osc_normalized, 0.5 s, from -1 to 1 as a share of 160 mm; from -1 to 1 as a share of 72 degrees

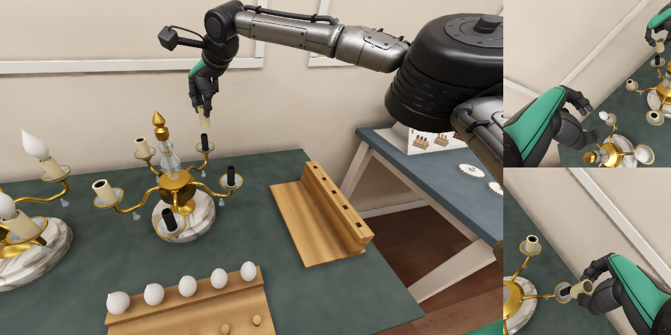R 670 -30 286, -4 2 -100, 93 36 -3, 20, tips 15 29 124, 24 65 125, 7 64 125, -10 43 56, -22 42 51. L 537 330 461, -1 -1 -100, -98 20 1, 35, tips 15 -22 125, 23 -72 126, 7 -72 125, -10 -40 66, -22 -39 59. Base. Head -14 32. Camera 155 -21 519, 73 -21 -65, -24 -97 4

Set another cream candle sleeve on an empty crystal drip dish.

[0.027, 0.008, -0.060, 0.000, -0.006, -0.007, 0.88, -0.001, -0.025, 0.011, 0.006, 0.010, 0.004, -0.005, 0.010, 0.007, 0.000, 0.000, 0.000, 0.000, 0.000, 0.000, 0.000, 0.000, 0.000, 0.000, 0.000, 0.000, 0.28, 0.000, 0.000, 0.000, 0.000, 0.000, 0.000, 0.000, 0.000, 0.000, 0.000, 0.000, 0.000, 0.000, 0.000, 0.000, 0.000, 0.000, 0.000, 0.000, 0.000]
